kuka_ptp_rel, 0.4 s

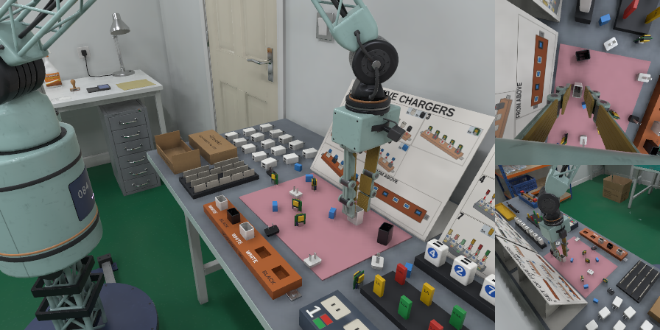R joints 13 52 93 0 35 50, 853 -186 51, 0 0 -100, -89 -46 0, 37. Torso joints 157. Base. Camera 573 -895 536, 3 89 -45, 100 -6 -5

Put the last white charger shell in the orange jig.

PTP_REL {A1 0.02, A2 0.36, A3 -0.05, A4 0.00, A5 -0.30, A6 -0.02}
